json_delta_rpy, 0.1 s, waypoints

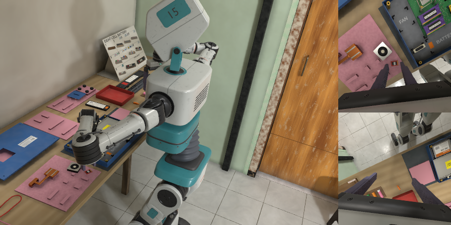R 304 -355 175, 0 0 -100, 55 83 0, 128. L 313 290 45, 0 -1 -100, -40 -92 1, 42. Base. Camera -409 1313 1094, 29 -81 -51, -91 -40 12

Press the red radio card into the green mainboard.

{"right": {"position": {"x": 0.2, "y": 0.0, "z": 0.0}, "rotation": {"roll": -0.4, "pitch": 0.0, "yaw": 0.5}}, "left": {"position": {"x": 0.5, "y": -0.1, "z": -23.7}, "rotation": {"roll": 0.0, "pitch": -0.1, "yaw": 0.5}}, "base": {"forward": -0.7, "left": -0.1, "turn_left": 0.0}}
